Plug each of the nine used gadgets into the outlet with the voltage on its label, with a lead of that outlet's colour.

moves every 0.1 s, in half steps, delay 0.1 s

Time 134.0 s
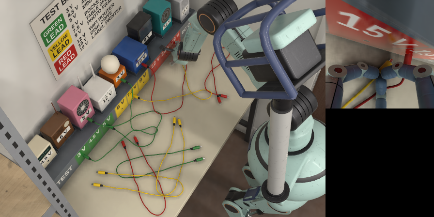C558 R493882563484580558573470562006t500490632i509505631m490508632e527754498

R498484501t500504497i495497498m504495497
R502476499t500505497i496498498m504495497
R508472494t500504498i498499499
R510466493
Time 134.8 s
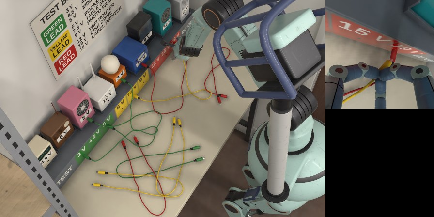C558 R495873562483580558573470562002t500491633i506504630m491507632e531746495

hold
R514476498502486504500
R528454498503470507500
R529448501502464508500
R523450507502462508500t500505497i497498498m505495496
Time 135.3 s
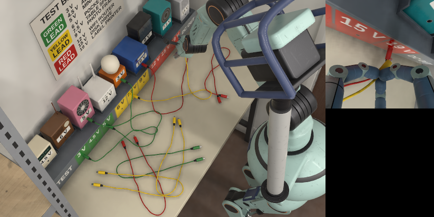C558 R499866562473578556564471571002t500491633i506504630m491507632e539739494

R517452512501462511500i496497498m506495496
R512454516501462511500t500506496m507495495
R503458525500462509500
R493466532498462510500i496497497m507495495
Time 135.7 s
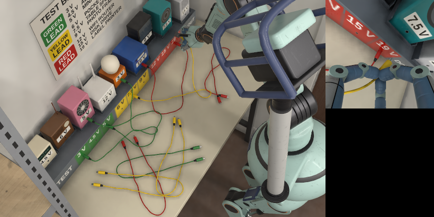C558 R501857564455575549547474584002t500491633i505504630m491507632e547734495

R478488537498462510500
R464512537498466510500
R462526532498478505500
R466526523499490503500
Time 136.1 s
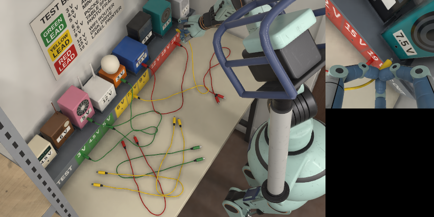C558 R496853571439572533525477594002t500491633i505504630m491507633e551738502

R479514512t500505496i497497498m506495495
Rt500504497i498498499m505496496
hold
hold
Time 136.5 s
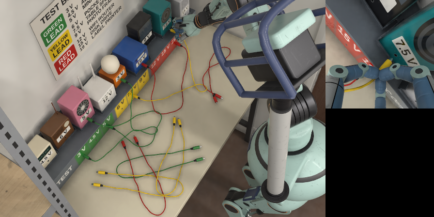C558 R492857575436571530521478595002t500491633i505504630m491507633e549743506

R493498503503502501500
R488496508
R486500509500502500500
R489504510
